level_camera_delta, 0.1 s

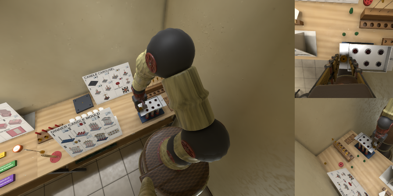R -50 832 395, 0 100 0, 86 0 50, 34. Base. Camera 1853, 0 87 50, 100 0 0

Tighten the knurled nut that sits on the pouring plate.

R500500502500438500500
